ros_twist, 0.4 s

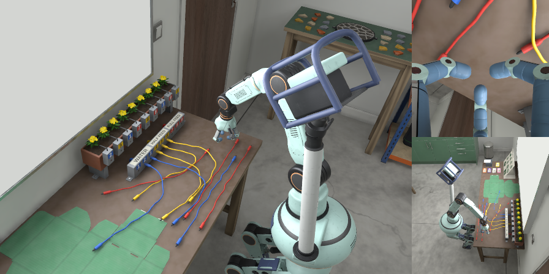R 382 -188 71, 5 -17 -98, 97 23 0, 27, tips 0 -22 133, 19 10 133, -18 11 132. Base. Camera -55 1090 1228, 29 -70 -65, -89 -44 8

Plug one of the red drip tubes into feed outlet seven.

twist: {linear: {x: -0.087, y: -0.078, z: -0.093}, angular: {x: 0.09, y: 0.01, z: -0.55}}
gripper: {position: 0.027}
thumb: {thumb_x: 0.000, thumb_y: 0.000, thumb_z: 0.000}
index: {index_x: 0.000, index_y: 0.000, index_z: 0.000}
middle: {middle_x: 0.000, middle_y: 0.000, middle_z: 0.000}
cmd_vel: {linear: {x: 0.000, y: 0.000}, angular: {z: 0.000}}
